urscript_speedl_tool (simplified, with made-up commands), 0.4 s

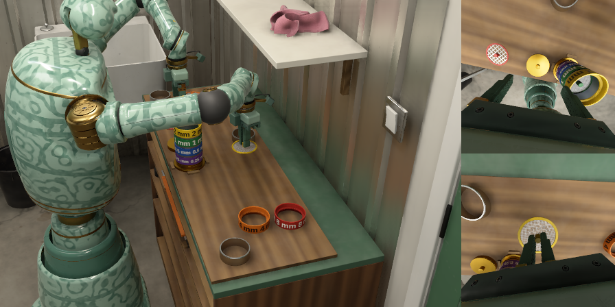R 42 961 1543, 2 100 -1, 53 -2 -85, 11. L -173 883 1686, 0 100 -1, 29 -1 -96, 97. Base. Camera 1076, 0 55 84, 100 0 0

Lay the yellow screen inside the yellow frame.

right: speedl(in_tool([-0.107, -0.056, -0.117, 0.01, 0.01, 0.00]), a=5)
right: rq_move(255)
left: speedl(in_tool([0.001, -0.225, 0.065, 0.00, 0.00, 0.00]), a=5)
left: rq_move(30)
set_base([0.000, 0.000, 0.000])
